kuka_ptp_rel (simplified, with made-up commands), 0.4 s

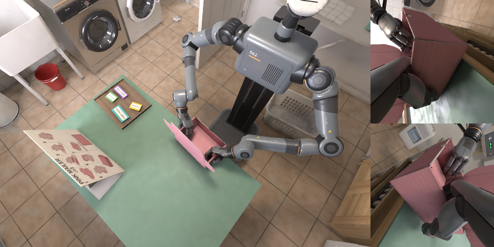R joints -4 54 -28 122 52 -42 -52, 479 -199 30, 46 -8 -88, 18 98 1, 37, tips 17 21 123, 26 75 125, 6 73 125, -15 73 121. L joints 33 51 -71 110 25 -25 -27, 527 36 29, 65 -4 -76, 11 99 4, 4, tips 13 -41 122, 25 -60 123, 6 -61 124, -14 -61 121. Torso joints 757. Base. Camera 834 98 1124, -33 -26 -91, -61 79 -1

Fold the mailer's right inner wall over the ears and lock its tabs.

R: PTP_REL {A1 0.84, A2 1.02, A3 0.25, A4 -0.66, A5 2.63, A6 0.14, A7 -1.57}
R: GRIP(31.2)
R: SET_thumb({thumb_x -0.1, thumb_y 6.0, thumb_z 0.0})
R: SET_index({index_x 0.1, index_y 5.1, index_z 0.3})
R: SET_ring({ring_x 0.7, ring_y -7.3, ring_z 0.0})
L: PTP_REL {A1 0.25, A2 0.62, A3 0.22, A4 1.16, A5 0.15, A6 -0.66, A7 0.31}
L: GRIP(0.0)
